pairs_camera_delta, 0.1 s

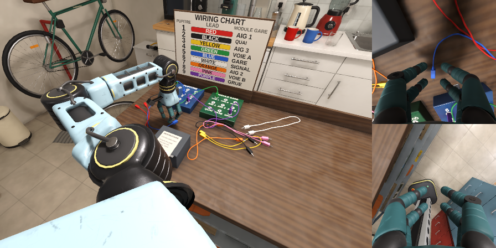R 431 384 83, 0 72 69, 18 68 -71, 25, tips 19 -20 131, 19 20 131, -19 20 131, -19 -20 131. L -69 -34 727, 0 72 69, -66 -52 54, 24, tips 18 20 131, 19 -20 131, -19 -20 131, -19 20 131. Base. Head 66 44. Camera 531, 0 -72 -69

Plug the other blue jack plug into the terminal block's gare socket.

R: position x=+0 y=+0 z=+0 grip=-1 thumb thumb_x=+0 thumb_y=+0 thumb_z=+0 index index_x=+0 index_y=+1 index_z=+0 middle middle_x=+0 middle_y=+0 middle_z=+0 ring ring_x=+0 ring_y=+0 ring_z=+0 | L: position x=+0 y=+3 z=+3 thumb thumb_x=+0 thumb_y=+0 thumb_z=+0 index index_x=+0 index_y=+0 index_z=+0 middle middle_x=+0 middle_y=-1 middle_z=+0 ring ring_x=+0 ring_y=+0 ring_z=+0 | base forward=+0 left=+0 turn_left=+0.0 | head pan=-0.1 tilt=+0.0
